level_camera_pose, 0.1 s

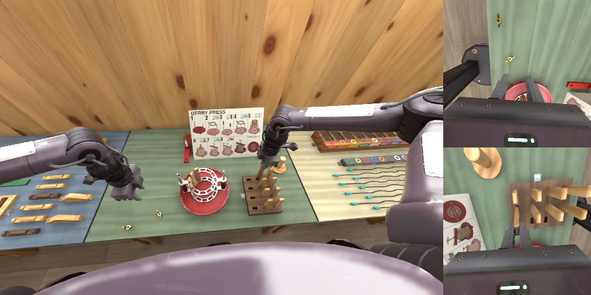R 198 598 362, 0 100 1, 8 1 -100, 9. L -315 555 215, 0 100 1, -7 -1 100, 34. Base. Camera 776, 0 79 62, 100 0 0
R549649341500600501508501400009 L421639304500600501493499600034 B500500500

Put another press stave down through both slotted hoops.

R549639340500600500507500400000
